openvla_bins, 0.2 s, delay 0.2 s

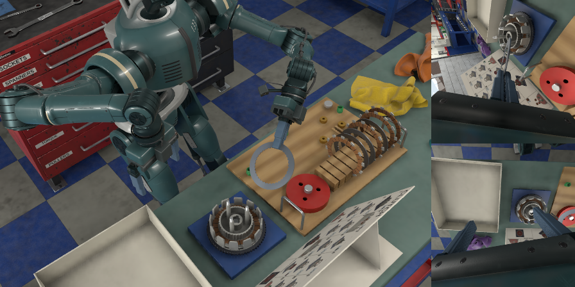R -132 66 1086, 6 66 75, 58 -63 51, 110. L 165 3 1249, -30 95 -4, 51 20 84, 1. Base. Camera 2032, -6 -66 -74

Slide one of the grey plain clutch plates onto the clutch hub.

128 128 128 128 128 128 255 111 152 129 111 111 144 0 128 128 128
